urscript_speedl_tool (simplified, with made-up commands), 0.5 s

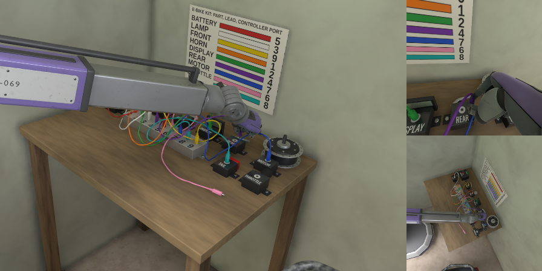R 173 581 1121, -17 85 49, 94 0 33, 0, tips 14 39 122, 17 60 122, 7 32 70, -8 29 64, -17 31 56. Base. Camera 663, 4 48 88, 100 -9 0

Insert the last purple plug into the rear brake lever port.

speedl(in_tool([-0.003, -0.001, 0.004, 0.00, 0.00, 0.00]), a=5)
rq_move(254)
set_thumb([-0.009, -0.030, 0.023])
set_index([-0.005, 0.028, 0.016])
set_middle([0.000, 0.001, -0.003])
set_ring([0.000, 0.000, 0.000])
set_little([0.000, 0.000, 0.000])
set_base([0.000, 0.000, 0.000])
